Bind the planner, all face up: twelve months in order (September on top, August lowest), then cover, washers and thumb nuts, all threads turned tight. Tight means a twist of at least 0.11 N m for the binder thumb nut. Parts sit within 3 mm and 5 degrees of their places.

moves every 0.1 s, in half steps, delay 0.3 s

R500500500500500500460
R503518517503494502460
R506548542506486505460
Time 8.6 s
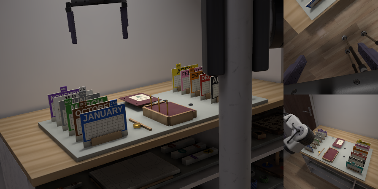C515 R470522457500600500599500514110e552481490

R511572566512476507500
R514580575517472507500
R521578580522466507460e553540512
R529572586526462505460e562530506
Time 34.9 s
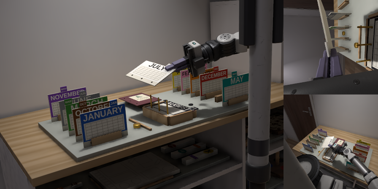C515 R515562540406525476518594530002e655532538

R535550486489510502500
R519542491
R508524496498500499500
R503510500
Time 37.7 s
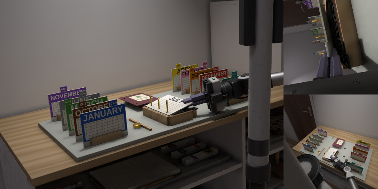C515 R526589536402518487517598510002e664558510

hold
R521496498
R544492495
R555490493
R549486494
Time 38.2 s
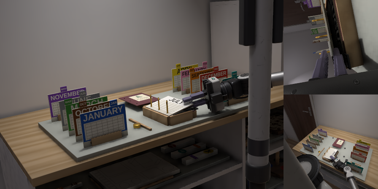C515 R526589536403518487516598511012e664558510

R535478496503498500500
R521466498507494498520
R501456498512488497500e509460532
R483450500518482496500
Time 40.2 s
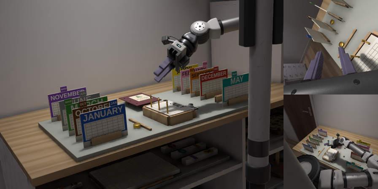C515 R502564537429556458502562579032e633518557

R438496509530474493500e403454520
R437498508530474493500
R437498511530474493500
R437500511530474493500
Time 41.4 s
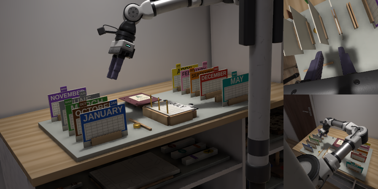C515 R464564542462589473457509590032e575499564

R483514503
hold
hold
hold
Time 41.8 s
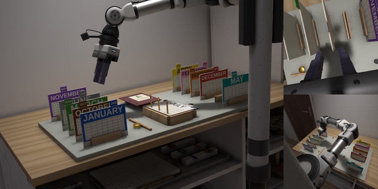C515 R453567543467592479449501586032e561500560

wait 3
R495512496500500500497
R490524493
R486542489500500503500e482518497
R482550487e481522496
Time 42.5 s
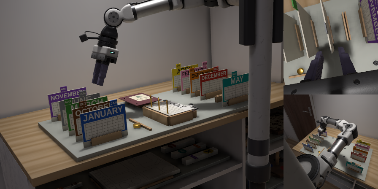C515 R452568544467592480449501586032e561500560

R482550487e479522495
R484540491
R491522496
hold
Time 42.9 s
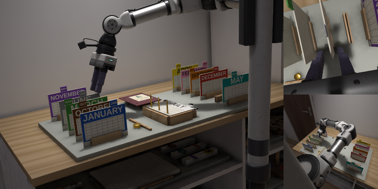C515 R450575542466592480449500586029e558504559

hold
hold
R500500500500500500470
hold
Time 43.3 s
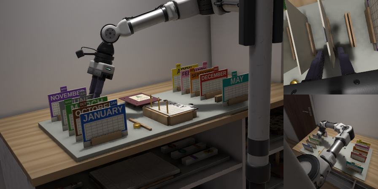C515 R448580540466592480449500586029e555507559

hold
hold
hold
hold
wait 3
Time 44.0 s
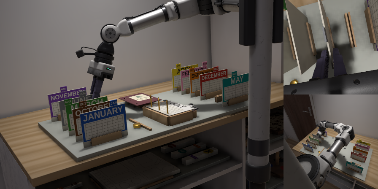C515 R448580540466592480449500586004e555507559

hold
R500478500
R502452501
R504424501497502500500e514462501
R508412499493506502500e523456502
R515410496484514505500
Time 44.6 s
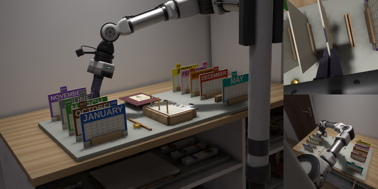C515 R448578540466592480449500586002e555506559

R522420494475522507500
R529432494471526506500
R535442493470526507500e567492517
R545452493470526507500e577496517
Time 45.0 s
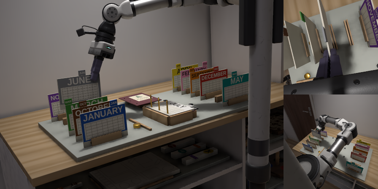C515 R450561540462589476455505589002e560499559

R552462494470526507500e585502516
R558472493470526507500e589510514
R559480494468526509500e592514510
R562486493468526509500
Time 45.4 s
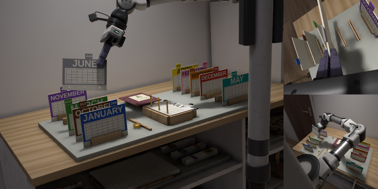C515 R458550539453581466472522593002e573497563

R564494495470526507500
R564502495470526507500
R564506495471524509500
R564510495471524509500e592534486
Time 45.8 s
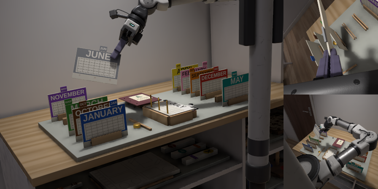C515 R470546538441570460487541590002e592499565

R561512495470526507500
R560516497470526507500
R560520497470526507500
R558522498470526507500
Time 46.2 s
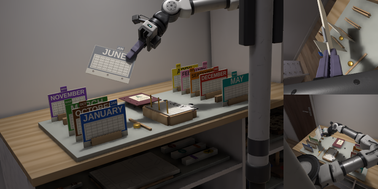C515 R483547537430558458500558581002e612506564

R558524498471526509500e585546458
R558526498471524509500e582548453
R557528497470524507500
R554528498470526507500
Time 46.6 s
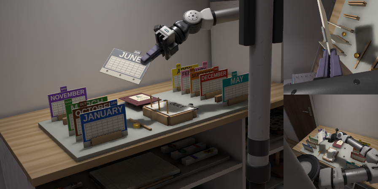C515 R495551537420546461510574566002e630515558

R554530498470526507500
R553532499471526509500
R553534499470526507500
R552536501470526507500
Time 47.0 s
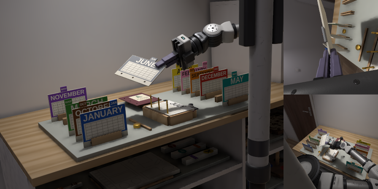C515 R507557536411534468516587547002e646525548

R550540500471524506500
R550546500475520507500
R548548498481516506500e536548410
R537546497489510502500e521538431
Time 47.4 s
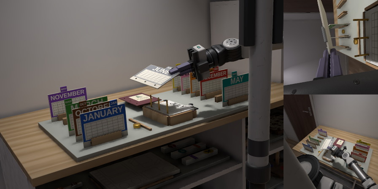C515 R517564537405523480518595524002e659538532

R521540498496504499500e510524460
R508526499e500516483
R502510501500500500500e501504496
Re502498501
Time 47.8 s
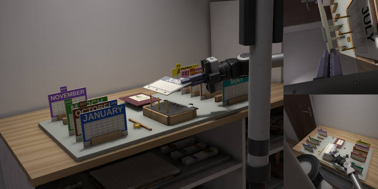C515 R526573536403518487517598511002e667548515

hold
hold
R500500500
hold
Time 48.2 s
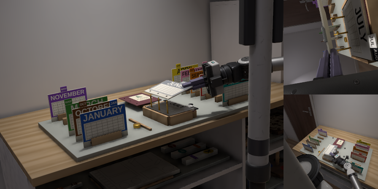C515 R527576537403518487517598511002e667550512

hold
R500506500
R498514499498502499500
R498518499
R500518500
R500520500
R500524500
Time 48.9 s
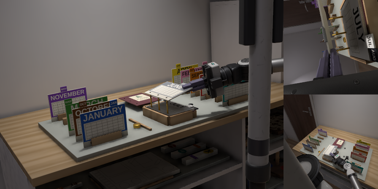C515 R526577536403519488517598510002e667551512

R500532500
R500536500
R500536500
R500530497
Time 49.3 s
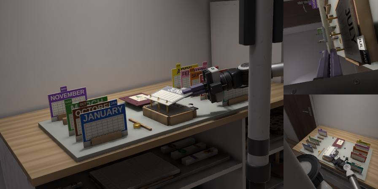C515 R526582536403519488517598510002e666553511

R500518497
hold
R500500500
hold
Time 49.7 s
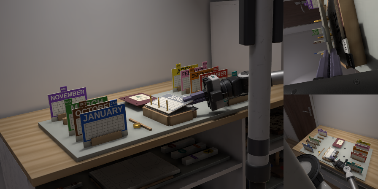C515 R526588536402519488517598510002e664559508

hold
R500500500500498500511
hold
hold
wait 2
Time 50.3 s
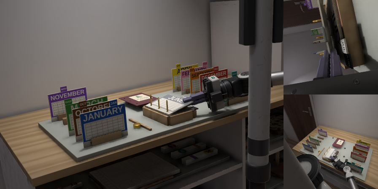C515 R526589536403519488518598510002e664559508

hold
R521496498e514492481
R541494495e524486461
R551490495e528486449
R546488494e523484455
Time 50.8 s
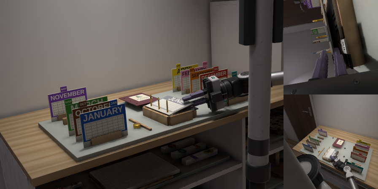C515 R526589536403519487518598510013e664559508

R540476497503498500500e523476469
R534462498508494499520e522466484
R532448501517486497500e519458501
R532440504524478495500e517452515
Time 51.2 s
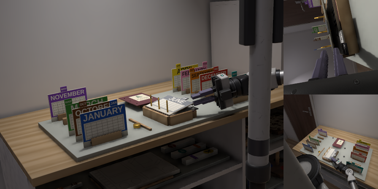C515 R535587535403519487518598510013e669556500

R531440505526474495500e512452524
R528444509528474493500
R529448511529474494500
R529448511529474494500
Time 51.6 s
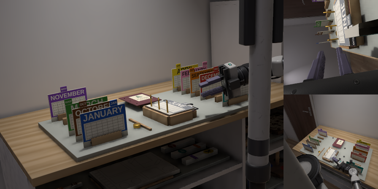C515 R542577535404523481518596522032e673548499

R531450515529474494500
R533452519529474491500
R535456521529474491500e500458527
R536458522530474493500e499458524
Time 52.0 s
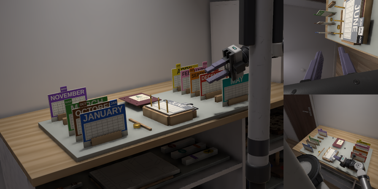C515 R548566537410532470517588544033e674539504

R539460524529474494500e499460522
R541462528528474493500
R543468529528476493500
R543470532530474493500
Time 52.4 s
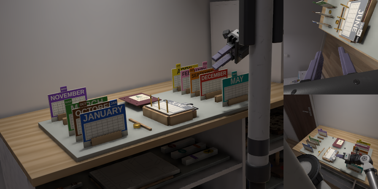C515 R555557541419545462512576564033e675531509

R547476534530474493500e494470518
R548480536529474491500e494468518
R550486537529474491500e495470514
R550490540529474491500e494476515
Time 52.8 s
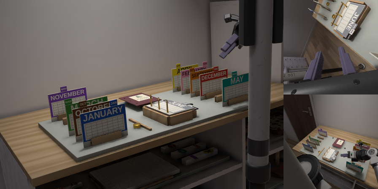C515 R564550547428556459502561579033e674524513

R551494542530474493500e494480511
R551502542529474491500e496486509
R552508544529474491500e496490509
R551516542529474491500e498492506
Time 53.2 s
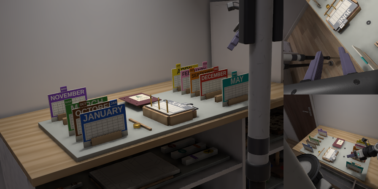C515 R574546554440569460490543590033e673518516

R549524541529474491500
R546532542529474491500
R542540538530474493500
R537550534530474493500e501512496
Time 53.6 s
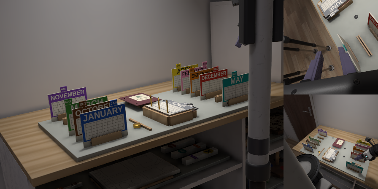C515 R584548563450579465475525593033e672516518

R527560527526476492500e502516494
R517564520522480494500e502520494
R507562510515488496500
R502548504510494497500
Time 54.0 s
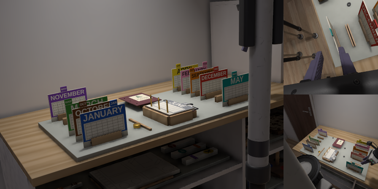C515 R593556571460588474458508591033e672519518

R500526500
R498510499
hold
hold
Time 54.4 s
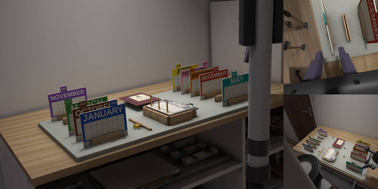C515 R595567574465592481450499586033e672523517

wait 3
R496510499500500500497
R491522496
R483540493
R480550490500498497500e496516505
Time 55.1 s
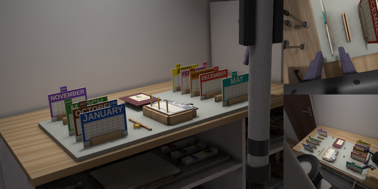C515 R595569574466592481450499586033e672524516

R481548489
R486538492
R492522494
hold
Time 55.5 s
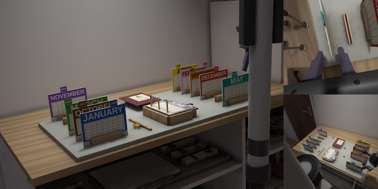C515 R592576573466592481449499586030e672527517

hold
hold
R500500500500500500470
hold
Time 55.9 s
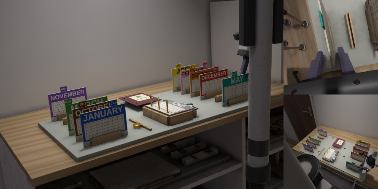C515 R590581571467592481449500586030e671530517

hold
hold
hold
hold
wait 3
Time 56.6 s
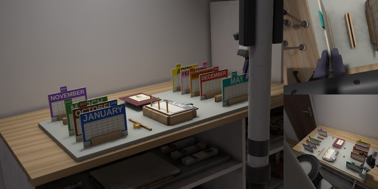C515 R590581571467592481449500586003e671530517

hold
R500478500
R500454500
R497430498496504502500e500468507
R490422493492508504500e498464509
R479428487484514505500e497468510
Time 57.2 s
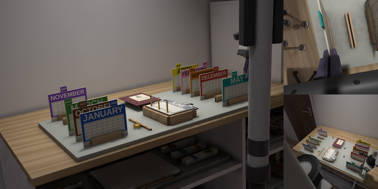C515 R590580571467592481449500586002e671529517

R471444481476520505500e494482515
R464460478472526507500e493492512
R459470475471526509500e494502511
R456476472470526510500e498502506
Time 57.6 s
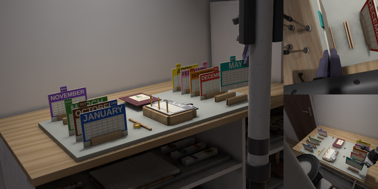C515 R588565570464591478453504588002e671523519

R454482471468526509500
R453488473470526507500
R453494473471526509500
R453498473471526509500
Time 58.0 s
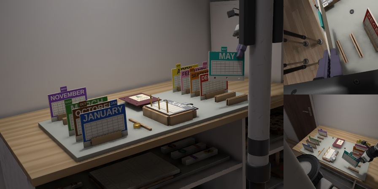C515 R580559565455583468469520593002e670522521

R453500473470526510500e497524498
R452502474471526509500e498522496
R453504476471526509500e500522493
R453506476471526509500e503524490
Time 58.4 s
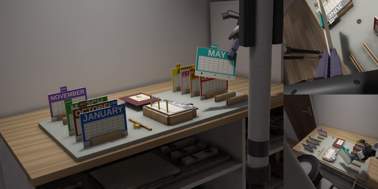C515 R571557559444573460485538591002e669525522

R453506476470526507500
R453506476470526507500
R456510475471526509500
R458512476471526509500
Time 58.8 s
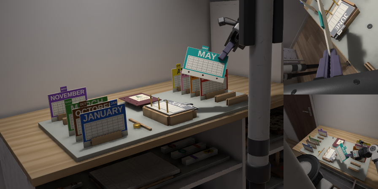C515 R561558554433561458498556583002e669529521

R457512478471526509500e503526482
R455512480470526507500
R457512478470526507500
R458514479471526509500
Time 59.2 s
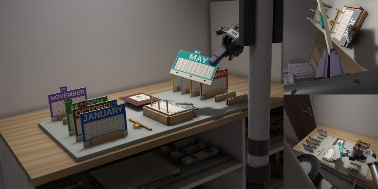C515 R552560549422548460509572569002e669536518

R459516478471526509500
R458518479471526509500
R458520479471526506500e499522484
R460520480471526506500e499516487
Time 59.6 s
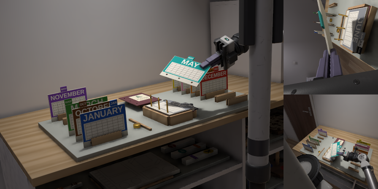C515 R543562545413536466515585550002e669542515

R461522482472526507500e498516489
R461528479475524507500
R463532480478520506500
R472534484485512504500
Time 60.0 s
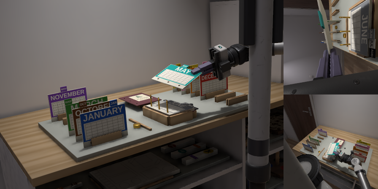C515 R535566541406525476518594528002e669547512

R483534490
R494522495
hold
R500502500
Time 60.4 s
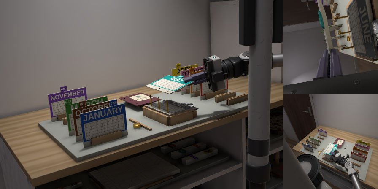C515 R527572537403518486517598511002e667552510

R500500500
hold
hold
hold
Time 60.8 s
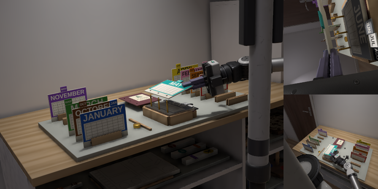C515 R527575537403518487517598510002e666553510

R500506500500502500500
R498514499
R498518499
R498518499
R500518500
R500522500
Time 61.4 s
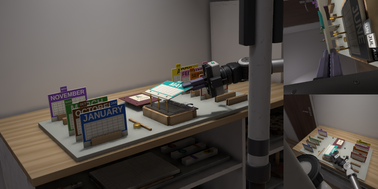C515 R526577536403518487517598510002e666554510

R500528500
R501534498e493516492
R500536500
R500530500
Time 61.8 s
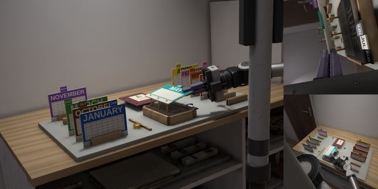C515 R526580536403518487517598510002e665557508

R500518500
hold
hold
hold
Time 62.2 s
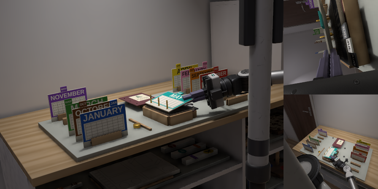C515 R526587536402518487517598510002e664561506

R500500500500500500511
hold
hold
hold
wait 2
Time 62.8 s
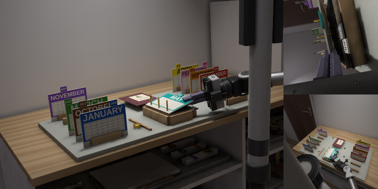C515 R526588536403519487517598510002e664561506

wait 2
R522494497
R544492495
R554490495
R548486496501498498500
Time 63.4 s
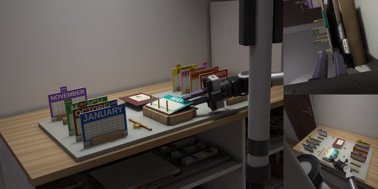C515 R526588536403518487517598510013e664561506

R542472501504496498500
R536458509508492499520
R531446523515486496500e513462519
R524440535522480494500e507460545
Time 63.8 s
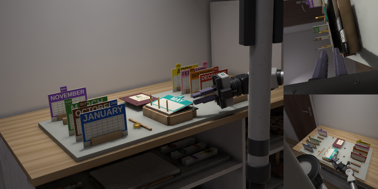C515 R536586535403519487518598510013e669558497

R520444547528474493500e498462563
R517454555529472494500e490470567
R513462559529472494500
R511468563529474494500
